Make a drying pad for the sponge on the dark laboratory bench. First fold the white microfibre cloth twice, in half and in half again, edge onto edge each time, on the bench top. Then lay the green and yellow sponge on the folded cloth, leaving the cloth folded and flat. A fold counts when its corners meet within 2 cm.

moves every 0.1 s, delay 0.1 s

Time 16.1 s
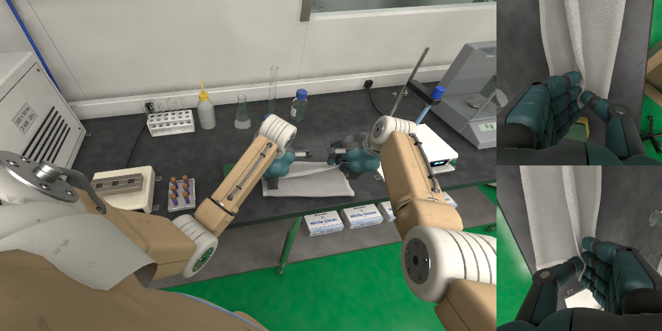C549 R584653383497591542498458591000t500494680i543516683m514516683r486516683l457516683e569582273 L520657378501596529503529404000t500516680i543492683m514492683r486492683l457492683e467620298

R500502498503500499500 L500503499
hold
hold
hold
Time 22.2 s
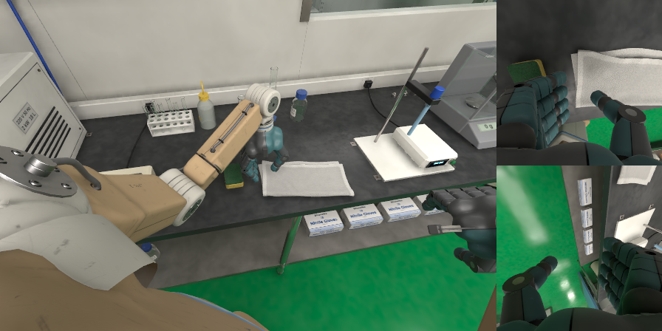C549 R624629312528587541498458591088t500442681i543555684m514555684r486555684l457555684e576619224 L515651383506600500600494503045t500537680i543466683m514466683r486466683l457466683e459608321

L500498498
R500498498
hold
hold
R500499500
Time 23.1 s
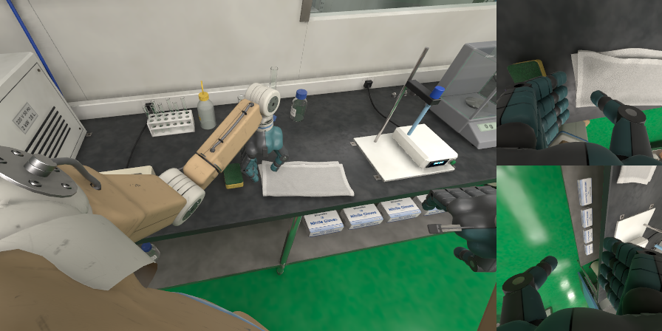C549 R625629312528587541498458591088t500442681i543555684m514555684r486555684l457555684e576619224 L515651383506600500600494503045t500537680i543466683m514466683r486466683l457466683e459608321

L512498501504506500500
L524497503507511500500
L533496506508513501500
L539496507509514501500
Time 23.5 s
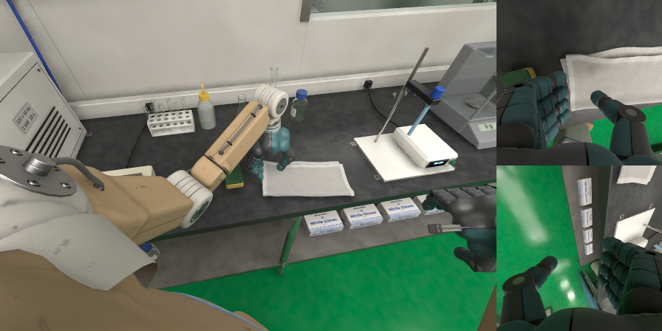C549 R625629312528587541498458591088t500442681i543555684m514555684r486555684l457555684e576619225 L522651385506600506599494491045t500537680i543466683m514466683r486466683l457466683e464608320

L541496508509514501500
L540497507509514502500
L540498507509514502500
L540500507509514502500
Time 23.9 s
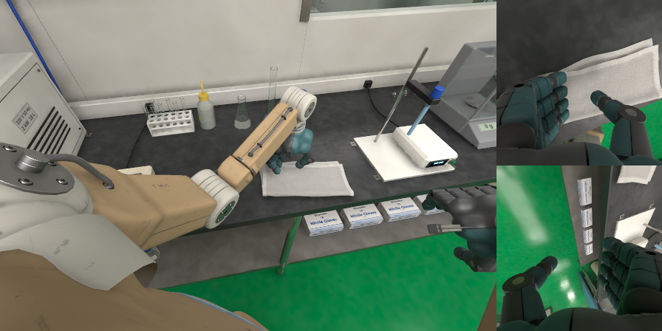C549 R624629312528587541498458591088t500442681i543555684m514555684r486555684l457555684e576619225 L540650389506598517595499469045t500537680i543466683m514466683r486466683l457466683e478605318

L539501508510514503500
L539503508510514503500
L539505507509514503500
L537508507509514504500
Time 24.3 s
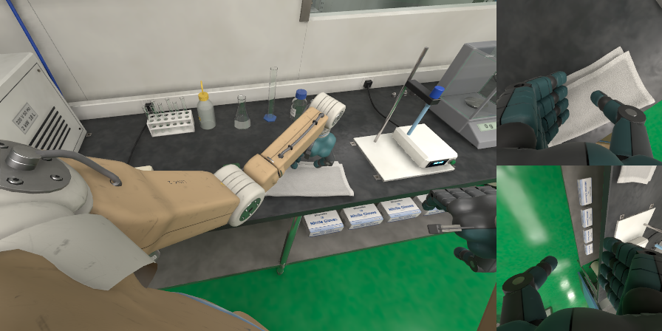C549 R624629312528587541498458591088t500442681i543555684m514555684r486555684l457555684e575619225 L558652393506596528586509450045t500537680i543466683m514466683r486466683l457466683e492600317

L535509506509515504500
L531509505509515504500
L524507504510514505500
L518505502509513505500
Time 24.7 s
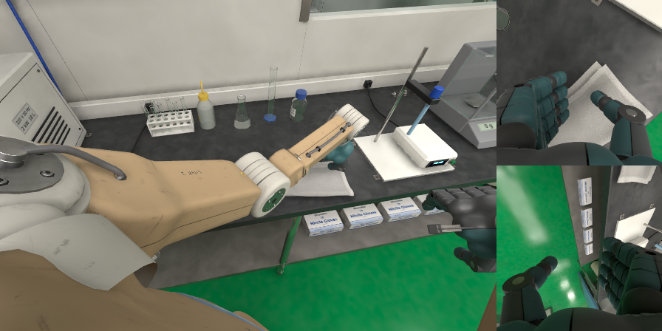C549 R624629312528587541498458591088t500442681i543555684m514555684r486555684l457555684e575619224 L573657396506592539571523434045t500537680i543466683m514466683r486466683l457466683e503591317

L508502501505508503500
L500499499502503500500
hold
R498498500
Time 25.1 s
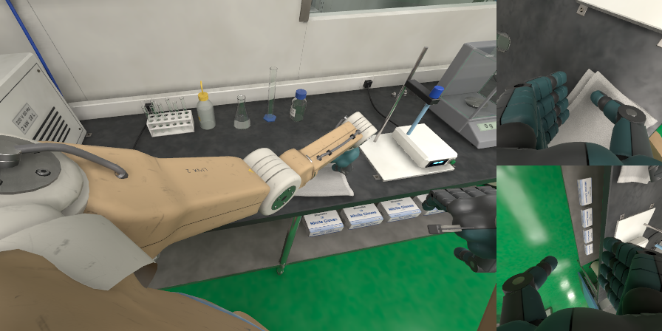C549 R624629312528587541498458591088t500442681i543555684m514555684r486555684l457555684e575619224 L577658397506589544563531429045t500537680i543466683m514466683r486466683l457466683e508587316

L498498499
L498500499
L497502499
L497503498
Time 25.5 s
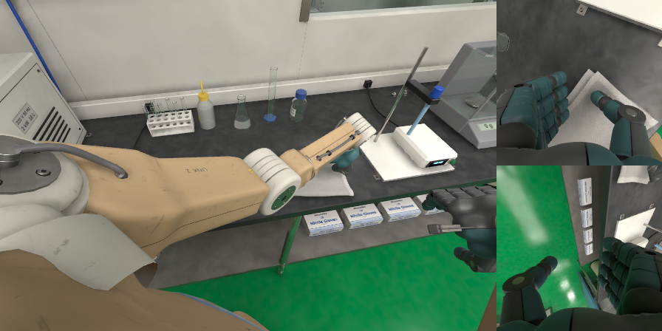C549 R624629312528587541498458591088t500442681i543555684m514555684r486555684l457555684e575619225 L577659397507589544563531429045t500537680i543466683m514466683r486466683l457466683e508587316

L497502498
L497501498
L497502498
L497502498
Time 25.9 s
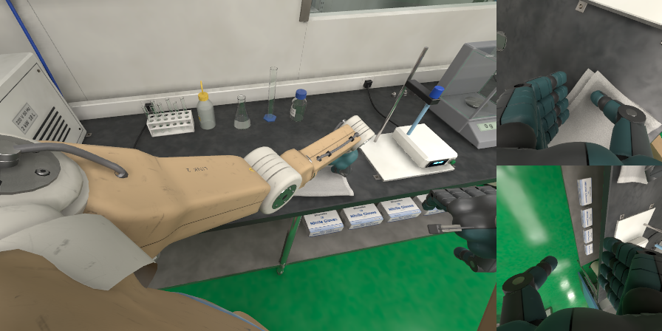C549 R624629312528587541498458591088t500442681i543555684m514555684r486555684l457555684e575619225 L577661397507589544563531429045t500537680i543466683m514466683r486466683l457466683e508587316

L496502497t500501500
L496497498
hold
hold
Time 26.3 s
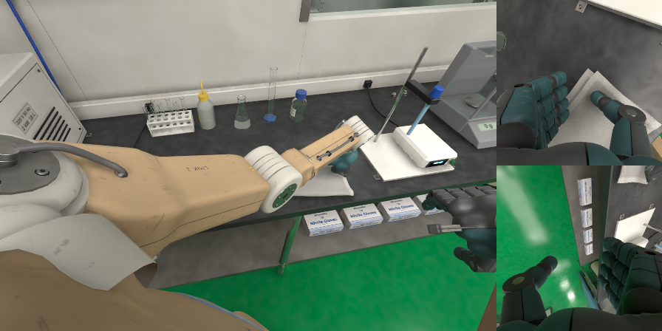C548 R624629312528587541498458591088t500442681i543555684m514555684r486555684l457555684e575619225 L577661398507589544563530429045t500536680i543466683m514466683r486466683l457466683e508586316

L497498497t500502500
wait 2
Lt500502501
L496498499
L495498501
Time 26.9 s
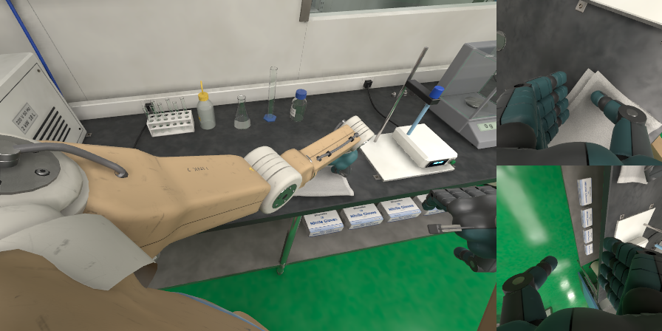C548 R624629312528587541498458591088t500442681i543555684m514555684r486555684l457555684e575619225 L577661397507589544563530429045t500537680i543466683m514466683r486466683l457466683e508587316

L494498503
L494498505
L493498505
L493498505
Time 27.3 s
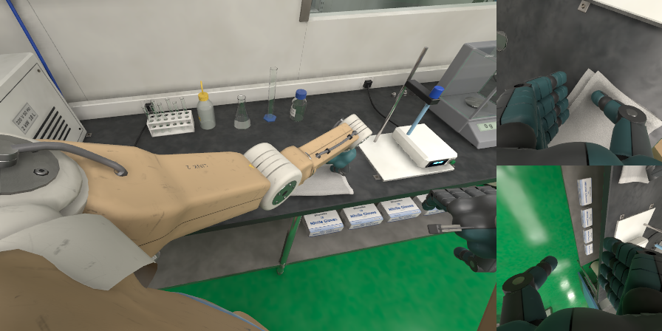C548 R624629312528587541498458591088t500442681i543555684m514555684r486555684l457555684e575619225 L577661399507589544563530429046t500538681i543466683m514466683r486466683l457466683e508585318

L494498503t500499500
L495498501
hold
hold
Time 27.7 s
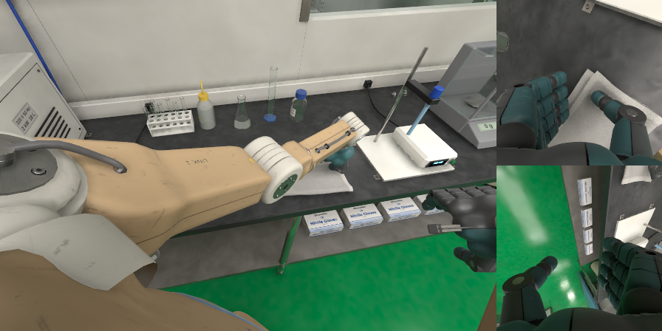C548 R624629312528587541498458591088t500442681i543555684m514555684r486555684l457555684e575619225 L576661402507590544563530429046t500538681i543466683m514466683r486466683l457466683e508583319

hold
L496491493499506502500
L497484488498512504500
L499484482497515504500
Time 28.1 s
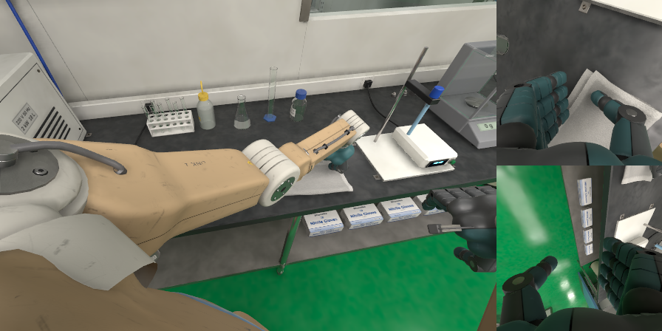C549 R624629312528587541498458591088t500442681i543555684m514555684r486555684l457555684e575619224 L575659400507590542558530425046t500537681i543466683m514466683r486466683l457466683e507585319

L502487476497515503500
L504492473497515503500
L505495472497515503500
L506497472498515503500
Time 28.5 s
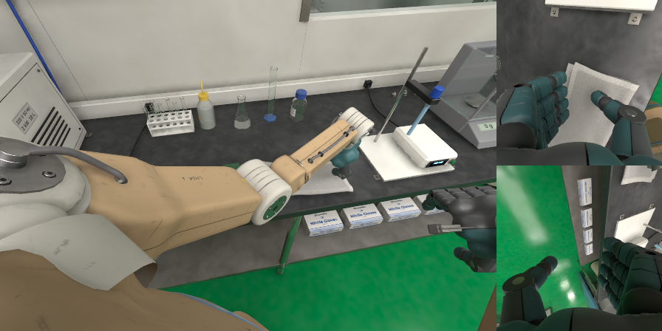C548 R624629312528587541498458591088t500442681i543555684m514555684r486555684l457555684e575619225 L577655390512592536538529412046t500537681i543466683m514466683r486466683l457466683e504593314

L505498473498515502500
L505498473497515502500
L504499473497516502500
L504502475498516502500
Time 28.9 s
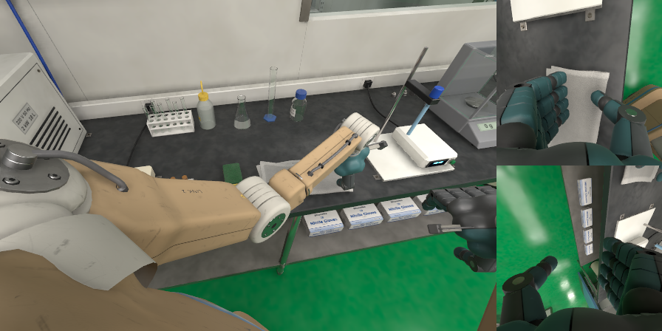C548 R624629312528587541498458591088t500442681i543555684m514555684r486555684l457555684e575619225 L580655378516594530515527405046t500537681i543466683m514466683r486466683l457466683e503598307

L502506478498515502500
L500507484498515501500
L499508489498514500500
L498508497499509500500
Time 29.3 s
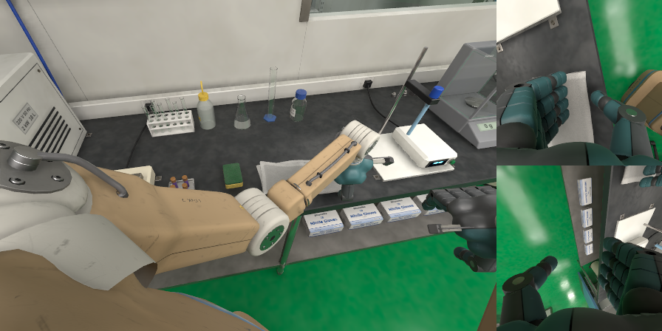C548 R624629312528587541498458591088t500442681i543555684m514555684r486555684l457555684e575619225 L581658370520595523491525404046t500537681i543466683m514466683r486466683l457466683e502602303

L497508504
L497504509
L498499512
L498497512
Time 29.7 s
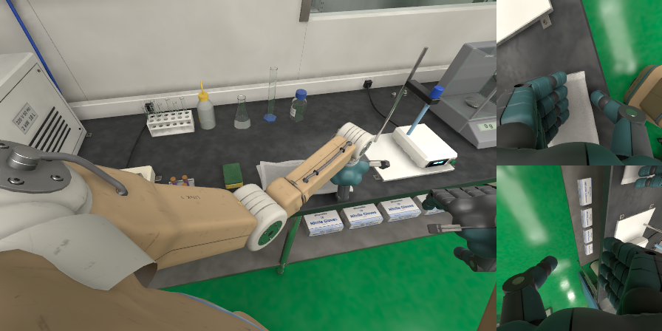C548 R624629312528587541498458591088t500442681i543555684m514555684r486555684l457555684e575619225 L581662372521596521486524404046t500537681i543466683m514466683r486466683l457466683e502601305

L497497511
L497496512
L497495513
L497495515501498498500
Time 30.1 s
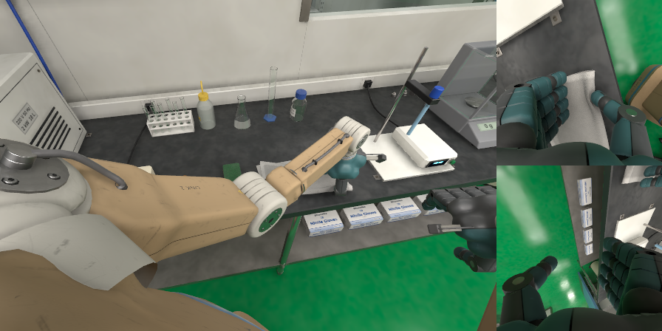C548 R624629312528587541498458591088t500442681i543555684m514555684r486555684l457555684e575619225 L581661378521596521486524404046t500537681i543466683m514466683r486466683l457466683e502598310

L496496518503495497500
L494497521504494496500
L494496523504493495500
L493497526504492495500
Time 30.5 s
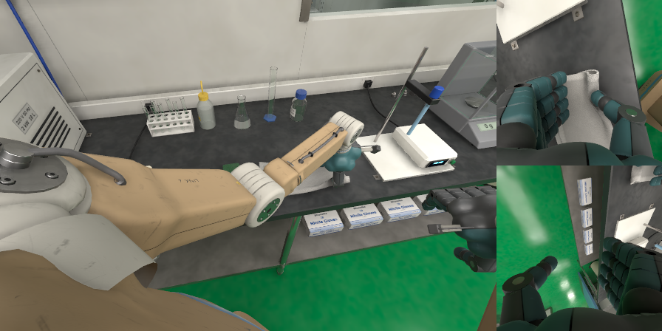C548 R624629312528587541498458591088t500442681i543555684m514555684r486555684l457555684e575619225 L580660387524594526494528404046t500537681i543466683m514466683r486466683l457466683e501595314

L493497528504492495500
L493497528504493494500
L493497528504493494500
L493497526504493494500
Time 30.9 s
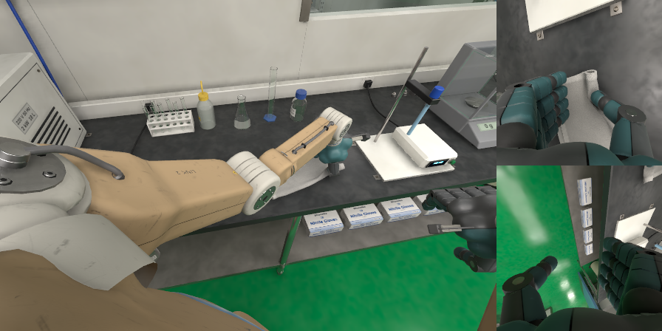C549 R624629312528587541498458591088t500442681i543555684m514555684r486555684l457555684e575619224 L578660400527590534508533406046t500537681i543466683m514466683r486466683l457466683e499593319

L494497523504494495500
L495496517503495496500
L496494510503497497500
L497495503
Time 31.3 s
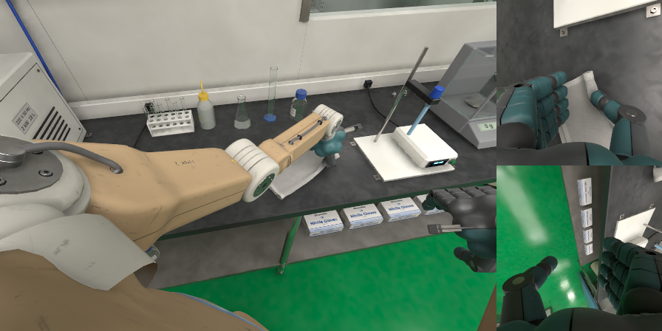C549 R624629312528587541498458591088t500442681i543555684m514555684r486555684l457555684e575619224 L577659410530586540518536409046t500537681i543466683m514466683r486466683l457466683e499588323

hold
hold
hold
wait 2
L496497496
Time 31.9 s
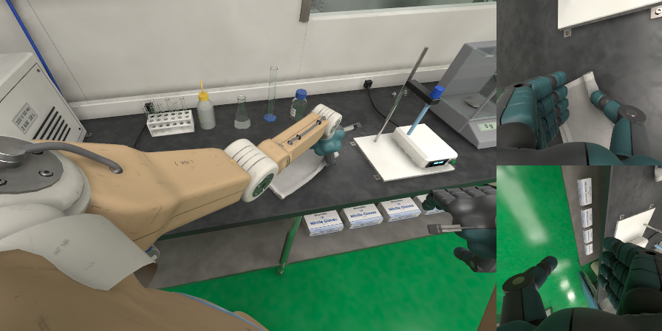C549 R624629312528587541498458591088t500442681i543555684m514555684r486555684l457555684e575619224 L577659411531586542519537409046t500537681i543466683m514466683r486466683l457466683e498589324

hold
hold
hold
hold
L499490495
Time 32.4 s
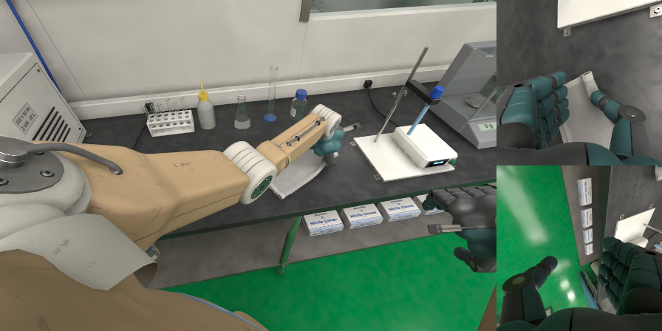C549 R624629312528587541498458591088t500442681i543555684m514555684r486555684l457555684e575619224 L576659411531586542519537409046t500537681i543466683m514466683r486466683l457466683e497590323

L497483494499499500500
L489482500498494501500
L481486509496490502500
L474493512495488502500
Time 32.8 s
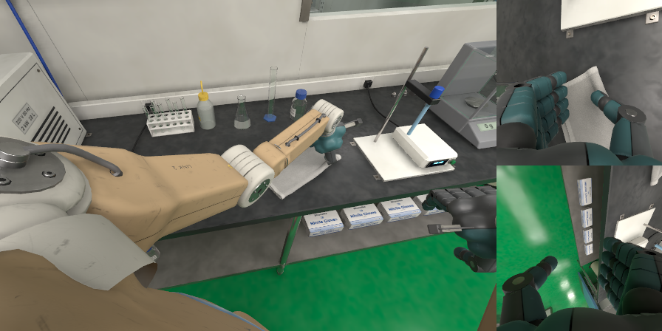C549 R624629312528587541498458591088t500442681i543555684m514555684r486555684l457555684e575619224 L574654410528586542522536410046t500537681i543466683m514466683r486466683l457466683e496591323

L471499512496488502500
L474506508497493502500
L481509506499498501500
L489510501
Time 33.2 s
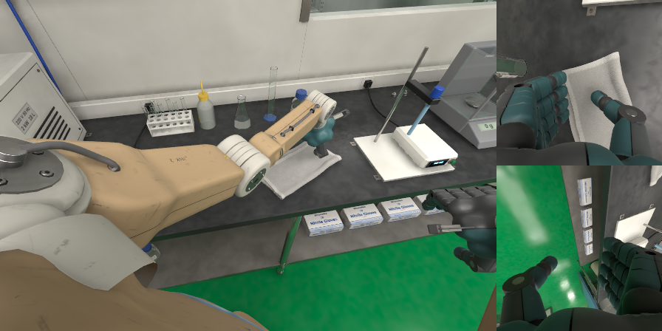C549 R624629312528587541498458591088t500442681i543555684m514555684r486555684l457555684e575619224 L564654416520590540535531412046t500537681i543466683m514466683r486466683l457466683e494588327

L496507498
L499502497
hold
hold
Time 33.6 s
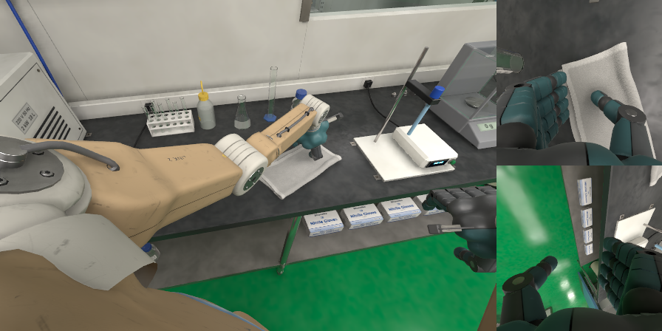C549 R624629312528587541498458591088t500442681i543555684m514555684r486555684l457555684e575619224 L561658417519590540535531412046t500537681i543466683m514466683r486466683l457466683e493588327

hold
L498498498
L498500498
L498502498
L498503497
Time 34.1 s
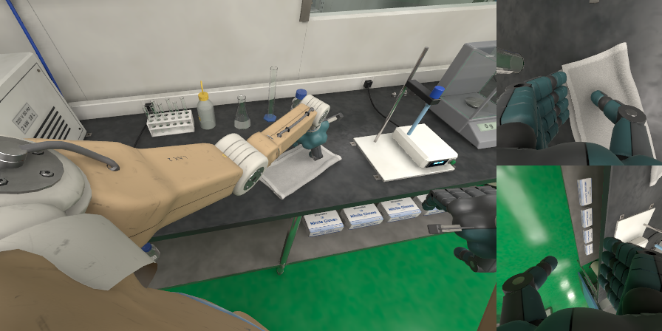C549 R624629312528587541498458591088t500442681i543555684m514555684r486555684l457555684e575619224 L561659417519590540535532412046t500537681i543466683m514466683r486466683l457466683e494588327

L499502497
L499502497
L498502497
L498502497
